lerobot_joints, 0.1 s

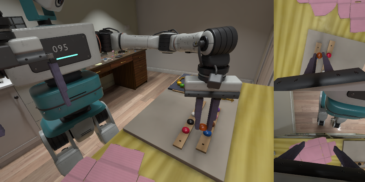R joints 108 41 -76 125 -63 102 -91, 305 -139 1053, 0 0 -100, 0 100 0, 128. L joints 83 34 -76 73 -99 97 -22, 565 228 905, 1 0 -100, -87 -50 -1, 24. Torso joints 333. Base. Camera 666 -126 1221, -67 58 -47, 69 71 -10
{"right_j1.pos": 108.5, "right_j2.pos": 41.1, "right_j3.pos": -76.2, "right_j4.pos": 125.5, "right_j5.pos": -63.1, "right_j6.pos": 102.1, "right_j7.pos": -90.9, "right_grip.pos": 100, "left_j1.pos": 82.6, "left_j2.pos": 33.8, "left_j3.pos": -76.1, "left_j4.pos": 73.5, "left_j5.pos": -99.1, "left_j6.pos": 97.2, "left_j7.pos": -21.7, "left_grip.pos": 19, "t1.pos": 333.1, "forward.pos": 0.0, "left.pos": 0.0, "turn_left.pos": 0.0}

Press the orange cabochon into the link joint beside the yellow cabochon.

{"right_j1.pos": 108.5, "right_j2.pos": 41.0, "right_j3.pos": -76.2, "right_j4.pos": 125.5, "right_j5.pos": -63.1, "right_j6.pos": 102.1, "right_j7.pos": -90.9, "right_grip.pos": 100, "left_j1.pos": 81.0, "left_j2.pos": 43.7, "left_j3.pos": -75.1, "left_j4.pos": 83.9, "left_j5.pos": -97.5, "left_j6.pos": 97.9, "left_j7.pos": -21.1, "left_grip.pos": 0, "t1.pos": 333.1, "forward.pos": 0.0, "left.pos": 0.0, "turn_left.pos": 0.0}
